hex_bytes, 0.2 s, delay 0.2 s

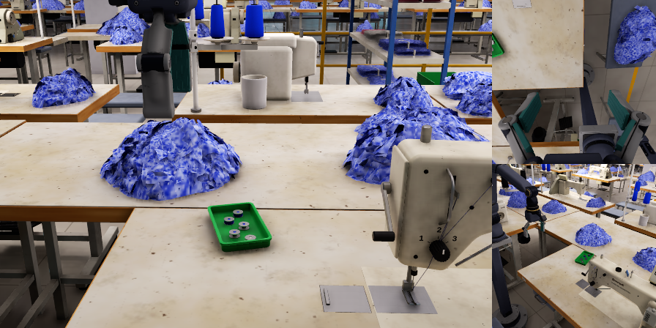R -73 113 482, 0 100 0, -4 0 -100, 96. Camera 462, 0 34 94, 100 1 0

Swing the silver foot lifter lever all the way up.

88A78189A8038558052AB
